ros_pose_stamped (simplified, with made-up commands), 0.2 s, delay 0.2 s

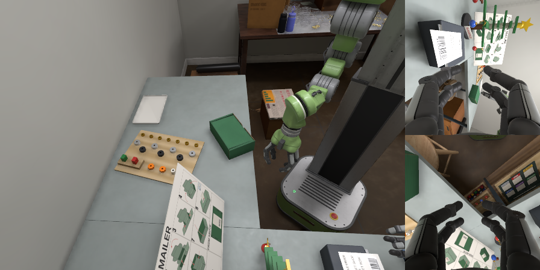R 493 -169 155, 17 -1 -98, 1 100 -1, 35, tips 18 -25 147, 18 25 147, -18 25 147, -18 -25 147. L 532 211 161, 55 -76 -34, 20 -27 94, 39, tips 19 28 147, 18 -28 147, -18 -28 147, -18 28 146. Base. Camera 1002 -5 852, -46 -51 -73, -68 73 -8
right_pose: {position: {x: 0.4928, y: -0.1692, z: 0.1554}, orientation: {x: 0.004, y: 0.996, z: -0.004, w: 0.088}}
right_gripper: {position: 0.0346}
right_thumb: {thumb_x: 0.0181, thumb_y: -0.0252, thumb_z: 0.1466}
right_index: {index_x: 0.0184, index_y: 0.0254, index_z: 0.1467}
right_middle: {middle_x: -0.0184, middle_y: 0.0254, middle_z: 0.1468}
right_ring: {ring_x: -0.0184, ring_y: -0.0255, ring_z: 0.1468}
left_pose: {position: {x: 0.5318, y: 0.2114, z: 0.1607}, orientation: {x: 0.778, y: 0.252, z: 0.177, w: 0.547}}
left_gripper: {position: 0.0395}
left_thumb: {thumb_x: 0.0187, thumb_y: 0.0275, thumb_z: 0.1467}
left_index: {index_x: 0.0184, index_y: -0.0280, index_z: 0.1470}
left_middle: {middle_x: -0.0184, middle_y: -0.0284, middle_z: 0.1471}
left_ring: {ring_x: -0.0184, ring_y: 0.0281, ring_z: 0.1464}
base: {forward: 0.0000, left: 0.0000, turn_left: 0.000}

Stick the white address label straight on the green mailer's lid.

right_pose: {position: {x: 0.4936, y: -0.1715, z: 0.1544}, orientation: {x: 0.004, y: 0.996, z: -0.002, w: 0.088}}
right_gripper: {position: 0.0344}
right_thumb: {thumb_x: 0.0181, thumb_y: -0.0254, thumb_z: 0.1467}
right_index: {index_x: 0.0184, index_y: 0.0251, index_z: 0.1468}
right_middle: {middle_x: -0.0184, middle_y: 0.0251, middle_z: 0.1469}
right_ring: {ring_x: -0.0184, ring_y: -0.0255, ring_z: 0.1472}
left_pose: {position: {x: 0.5326, y: 0.2090, z: 0.1607}, orientation: {x: 0.780, y: 0.253, z: 0.178, w: 0.545}}
left_gripper: {position: 0.0397}
left_thumb: {thumb_x: 0.0188, thumb_y: 0.0277, thumb_z: 0.1466}
left_index: {index_x: 0.0184, index_y: -0.0273, index_z: 0.1469}
left_middle: {middle_x: -0.0184, middle_y: -0.0285, middle_z: 0.1471}
left_ring: {ring_x: -0.0184, ring_y: 0.0281, ring_z: 0.1468}
base: {forward: -0.0103, left: 0.0445, turn_left: 0.065}
